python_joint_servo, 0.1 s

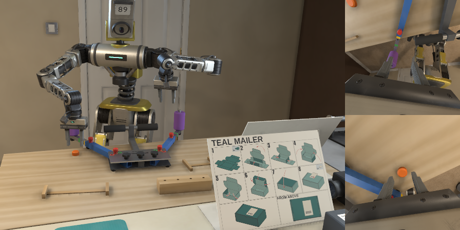R joints 72 14 -85 67 74 -83 44, 516 -57 57, 0 0 -100, 17 -98 0, 48. L joints 78 77 -70 126 109 -111 52, 267 309 226, -35 0 -94, 0 -100 0, 50. Torso joints 419. Base. Camera 1987 640 670, -94 -17 -28, -18 98 4
right.servo_j([1.255, 0.247, -1.487, 1.176, 1.284, -1.455, 0.759])
right.gripper.move(0.048)
left.servo_j([1.361, 1.347, -1.230, 2.193, 1.894, -1.938, 0.911])
left.gripper.move(0.050)
torso.move(0.419)
base.move(0.000, 0.000, 0.000)

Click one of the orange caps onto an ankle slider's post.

right.servo_j([1.207, 0.227, -1.500, 1.124, 1.253, -1.403, 0.736])
